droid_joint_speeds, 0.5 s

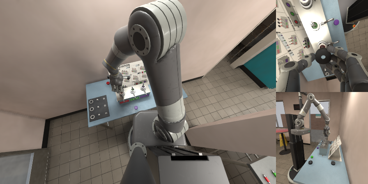R joints -35 24 8 119 -17 44 -139, 402 312 255, 0 0 -100, -100 10 0, 48, tips 0 -33 175, 30 24 176, 0 39 179, -30 24 176. Torso joints 883. Base. Head 0 63. Camera 3 157 944, 45 0 -89, -1 -100 0

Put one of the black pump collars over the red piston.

[0.04, 0.06, 0.02, -0.03, 0.02, 0.01, -0.05, 0.78, 0.000, 0.000, 0.000, 0.000, 0.000, 0.000, 0.000, 0.000, 0.000, 0.000, 0.000, 0.000, 0.000, 0.000, 0.000, 0.000, 0.00, 0.00]
